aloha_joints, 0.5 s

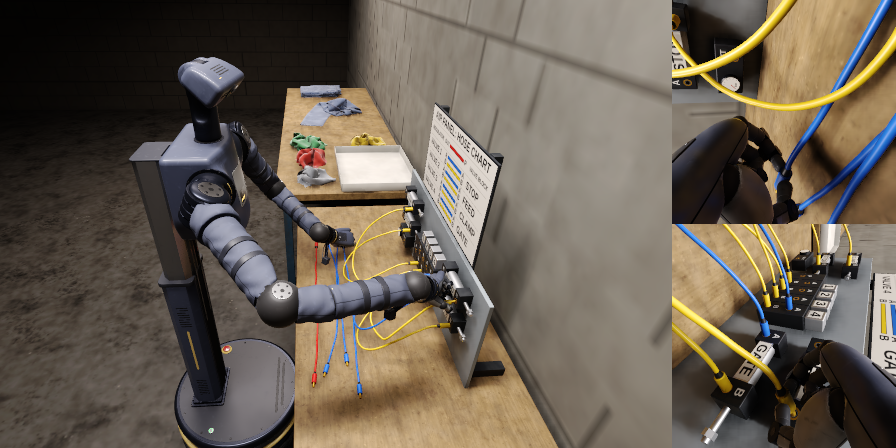R joints 65 55 -71 74 110 -38 -109, 694 -323 236, 75 -7 -66, 1 99 -10, 2, tips 18 34 106, 18 58 108, 6 46 62, -10 43 56, -22 42 50. L joints 21 30 -62 99 -20 -95 44, 463 245 29, -1 68 -73, -100 -1 0, 2, tips 16 -34 107, 18 -58 109, 6 -45 63, -10 -43 56, -22 -42 50. Torso joints 784. Base. Camera 320 -1067 989, 7 84 -54, 100 -7 1
[0.373, 0.522, -1.088, 1.732, -0.355, -1.652, 0.769, 0.03, 0.016, -0.034, 0.107, 0.018, -0.058, 0.109, 0.006, -0.045, 0.063, -0.010, -0.043, 0.056, -0.022, -0.042, 0.050, 1.135, 0.959, -1.245, 1.292, 1.925, -0.657, -1.909, 0.02, 0.018, 0.034, 0.106, 0.018, 0.058, 0.108, 0.006, 0.046, 0.062, -0.010, 0.043, 0.056, -0.022, 0.042, 0.050, 0.784, 0.000, 0.000, 0.000]

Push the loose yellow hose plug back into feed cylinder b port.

[0.373, 0.523, -1.087, 1.735, -0.354, -1.653, 0.769, 0.01, 0.019, -0.046, 0.101, 0.020, -0.047, 0.102, 0.006, -0.045, 0.063, -0.010, -0.043, 0.055, -0.021, -0.041, 0.051, 1.282, 0.867, -1.324, 1.128, 1.924, -0.910, -1.755, 0.00, 0.019, 0.048, 0.099, 0.022, 0.043, 0.098, 0.006, 0.045, 0.062, -0.010, 0.043, 0.056, -0.022, 0.042, 0.050, 0.784, 0.000, 0.000, 0.000]
